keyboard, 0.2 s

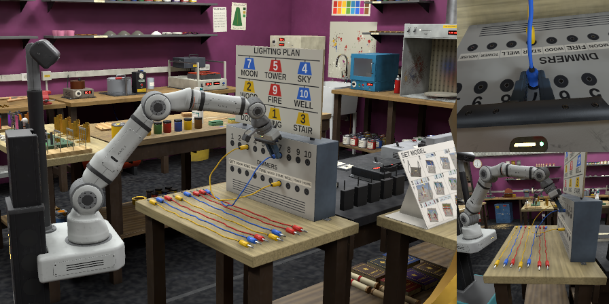R 186 506 2228, 38 87 31, -62 0 78, 16. Base. Camera 1587, 0 22 98, 100 0 0

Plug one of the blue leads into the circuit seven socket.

> z10
